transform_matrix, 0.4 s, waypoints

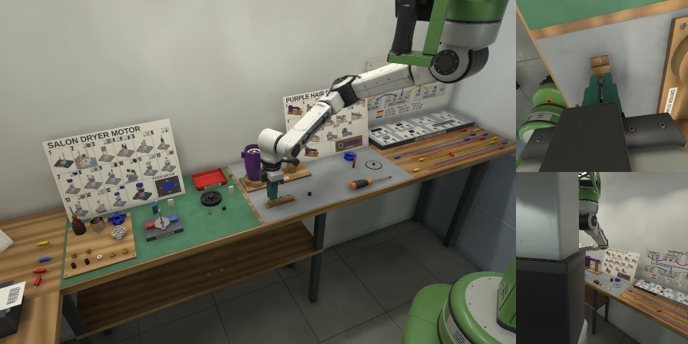R 788 209 45, 0 0 -100, 82 -57 0, 8. Base. Camera 290 1051 793, 46 -70 -55, -84 -53 -3
matrix: 0.571 0.821 0.001 0.788 0.821 -0.571 -0.001 0.209 0.000 0.001 -1.000 0.045; gripper: 0.008
base: 0.000 0.000 0.000

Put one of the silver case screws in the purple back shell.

matrix: 0.570 0.822 0.000 0.831 0.822 -0.570 0.000 0.199 0.000 0.000 -1.000 0.147; gripper: 0.000
